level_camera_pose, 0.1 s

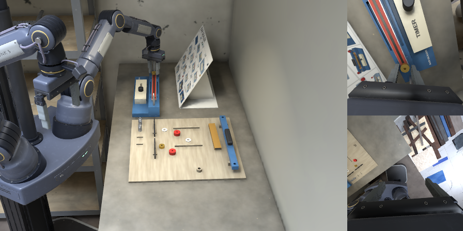R -292 617 919, 0 100 0, -45 0 -89, 110. L -99 1048 1946, 0 100 0, -90 0 44, 31. Base. Camera 1138, 0 56 83, 100 0 0
R427654480500600500455500411110 L475762737500600500410500544031 B500500500

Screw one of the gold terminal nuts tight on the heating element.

L475762736500600500400500503031
